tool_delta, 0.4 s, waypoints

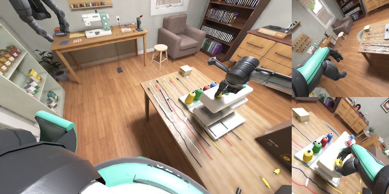R 374 382 336, -2 100 2, 83 1 56, 21, tips 16 27 125, 23 63 125, 6 63 125, -10 43 56, -22 42 51. L -272 97 339, 5 99 13, -34 14 -93, 40, tips 15 -19 125, 24 -74 126, 6 -74 125, -10 -40 66, -21 -40 59. Base. Head 20 48. Camera 645, -1 77 64, 100 2 0

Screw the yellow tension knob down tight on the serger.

R499500500499499539486t501500500i500499500m500499500r500500500l501499501 L500500500500500500501t500500500i500499500m500500500r500500500l500500500
